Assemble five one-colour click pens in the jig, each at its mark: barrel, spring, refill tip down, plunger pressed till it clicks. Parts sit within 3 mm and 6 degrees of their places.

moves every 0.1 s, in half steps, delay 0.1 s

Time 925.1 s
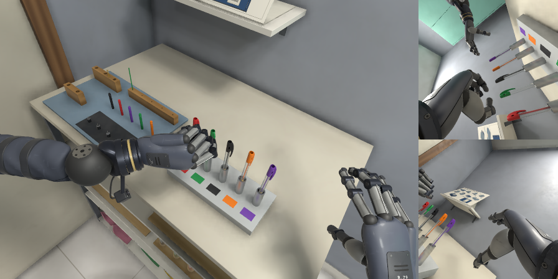C547 R565594303493542590496409542096t515488623i521606624m504606625r487607622l472604602e551566181 L505591340557504582419515556007t517469606i518437608m507457574r490460566l478460559e379593325

L500494500
hold
L500500500
hold
Lt500503504i499496506
Lt500514514i497483515
Lt501529517i496468515
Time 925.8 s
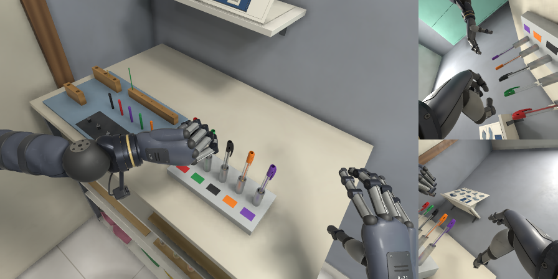C547 R565594303493542590496409542096t515488623i521606624m504606625r487607622l472604602e551566181 L505589340557504582419515556008t517469607i517436610m507457574r490460566l478460559e379592326

Lt499534511i499465507
Lt498528503
Li501490499
Lt499506499
Lt499502499
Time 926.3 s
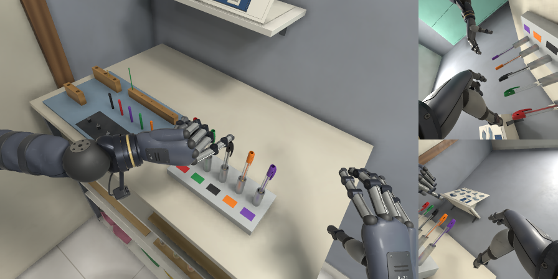C547 R565594303493542590496409542096t515488623i521606624m504606625r487607622l472604602e551566181 L505589340557504582419515556069t516510624i515395624m507457574r490460566l478460559e379592326

hold
L495498505t499494501i500513502
L488496514498498502500t499485502i500517502
L474496530499496504500t500484501i500514501
L459496549497494505500t500488500i500511500
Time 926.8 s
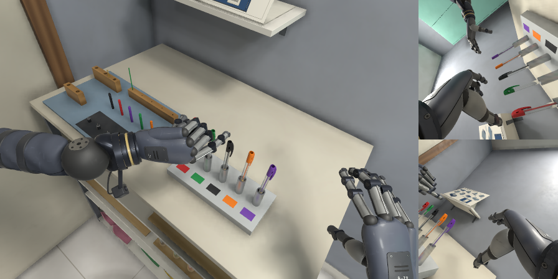C547 R565594303493542590496409542096t515488623i521606624m504606625r487607622l472604602e551566181 L504589341557505582418515556059t515505624i515406626m507457574r490460566l478460559e378591327

L443496565495492505500t500490500i500510500
L434496574493490505500t500487500i500510500
L431500579493490507500t500488500i500511500e439448523
L429504579493490507500t500490500i500512500e440446519
L429508581495490507500t500491500i500513500e443448510
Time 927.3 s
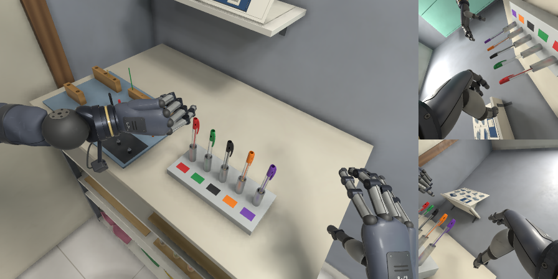C547 R565594303493542590496409542096t515488623i521606624m504606625r487607622l472604602e551566181 L489588358550512586414513549029t515484625i515423626m507457574r490460566l478460559e364581333

L429512581495490507500t500491500i500507500e448452504
L429514581493488507500t500496500i500503499e454456501
L431514579493488507500t501492498i502511497r500500499e460458500
L431514581493488507500t500498500i500502500r500499500e464460499
L429514581495490507500t500496499i500503499e467464497
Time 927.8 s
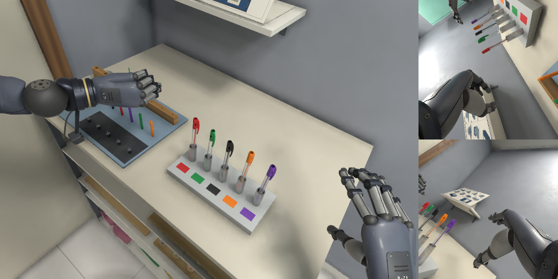C547 R565593303493542590496409542096t515488623i521606624m504606625r487607622l472604602e551566181 L470591380541520589409510540011t515473624i515437625m507457574r490460566l478460559e351568335

L429514579495490507500t501486496i502511496m500500498r500500498l501500498e471470496
L431516579493490507500t500499500i500499500m500500501r500501500l500501500e477474497
L431516581493488505500t501494499i501505499m500500499r500500499l500500499e484478498
L429514581493488507500t499506502i498491503m499500501r500500501l500500501e487484496
L429514581493490507500e492488497
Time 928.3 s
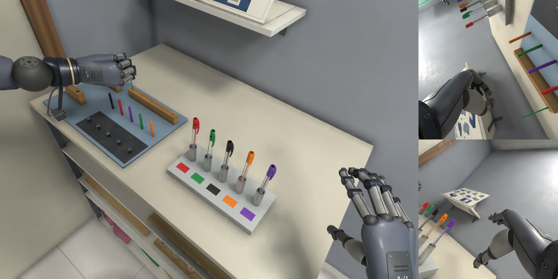C547 R565593303493542590496409542096t515488623i521606624m504606625r487607622l472604602e551566181 L451596402531527591405507530001t516465623i516443624m507457573r490460565l478461559e344560334

L431514579493490507500m500500501
L431518579495488507500
L432524577495490507500
L443540565495492505500
L457556551497494505500
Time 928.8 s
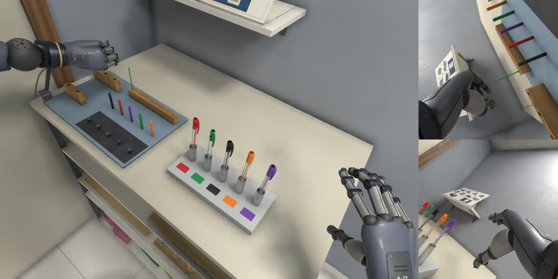C547 R565594303493542590496409542096t515488623i521606624m504606625r487607622l472604602e551566181 L432601423521535592402502521007t515469624i515437625m506456574r490460566l479461559e343560333

L472562532497494505500
L483548519
L489528510
L494514503
hold
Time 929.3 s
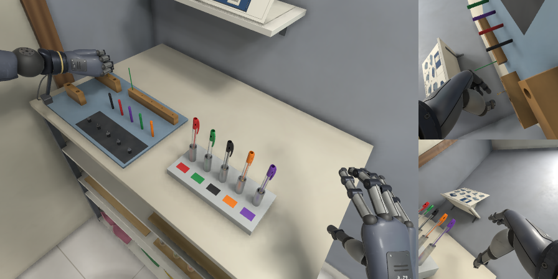C547 R565594303493542590496409542096t515488623i521606624m504606625r487607622l472604602e551566181 L424614432516537591402500518007t515469624i515437625m506456574r490460566l479461559e350571331

hold
Lt500498500i500502499
Lt501493499i501507498m500500499r500500499l500500499
Lt500498500i500502500m499500500r500500501l501500500
Lt501494499i501506499m500500499r500500499l500500499
Lt500503501i500497501m500500501r500500501l500500501
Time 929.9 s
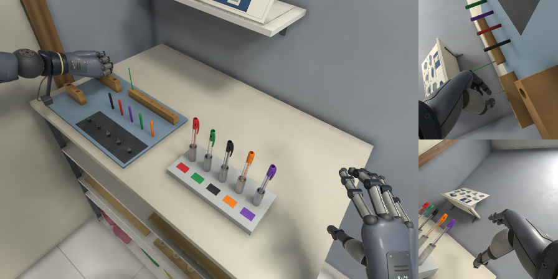C547 R565594303493542590496409542096t515488623i521606624m504606625r487607622l472604602e551566181 L424614432516537591402500517001t515465624i516442624m506456574r490460565l479461559e350571331

hold
Li499496501
L500504502
L500514502
L502522500
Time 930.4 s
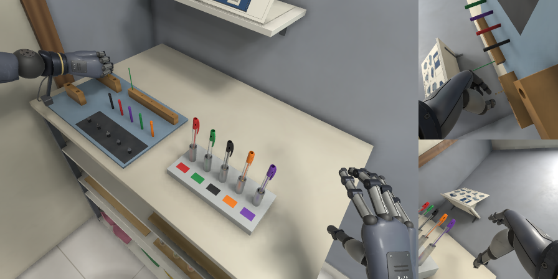C547 R565594303493542590496409542096t515488623i521606624m504606625r487607622l472604602e551566181 L424615432516537591402500517005t515468625i515439625m506456575r490460566l478461560e351572331

L500526500498498500500
L500522500
L500510500500500500500
hold
hold
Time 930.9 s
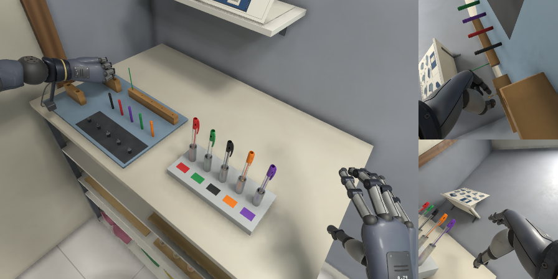C547 R565594303493542590496409542096t515488623i521606624m504606625r487607622l472604602e551566181 L424619433516538591401500517005t515468625i515439625m506456575r490460566l478461560e353575330

Lt500494500i501505500
hold
Lt500494500i501505500
Lt500495500i500505500
Lt500495500i500505500
Lt500498500
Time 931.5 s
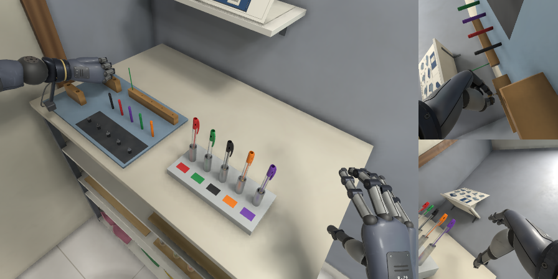C547 R565594303493542590496409542096t515488623i521606624m504606625r487607622l472604602e551566181 L424619432516538591401500517000t515460625i516446626m506456575r490460566l478461560e353575330

Lt500495498i501505498m500500498r500500498l500500499
L500494500t500495498i501505498m500500497r500500497l500500498
L500488500m500500497l501500497
L500486500t500495499m500500497r500499498
L500488498r500499498
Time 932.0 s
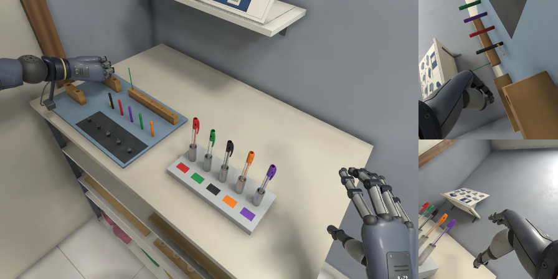C547 R565594303493542590496409542096t515488623i521606624m504606625r487607622l472604602e551566181 L424618433516538591401500517000t515459624i517447625m506456571r490460563l479461557e352574330

Ll500499499
L500498500m500500499
hold
hold
R500490500496500499500 Lt500496498
R500480498490500499500
